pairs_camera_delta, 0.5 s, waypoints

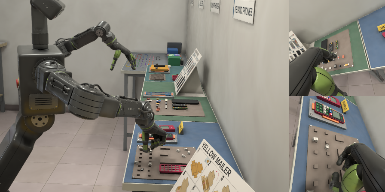R 25 217 1542, -3 97 23, 54 -18 82, 8, tips 18 31 106, 18 64 108, 6 43 74, -10 40 66, -21 39 60. L -110 -145 2039, -3 97 24, -95 5 -31, 96, tips 15 12 123, 21 -106 124, 4 -106 125, -13 -107 122, -28 -104 102. Base. Camera 1505, 3 -97 -24

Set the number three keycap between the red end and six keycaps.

R: position x=-1 y=+24 z=-57 rotation rx=+1.1 ry=-17.8 rz=-4.5 grip=+1 thumb thumb_x=+0 thumb_y=+0 thumb_z=+0 index index_x=+0 index_y=+0 index_z=+0 middle middle_x=+0 middle_y=+0 middle_z=+0 ring ring_x=+0 ring_y=+0 ring_z=+0 little little_x=+0 little_y=+0 little_z=+0 | L: position x=+0 y=+0 z=-1 rotation rx=+0.0 ry=+0.0 rz=-0.1
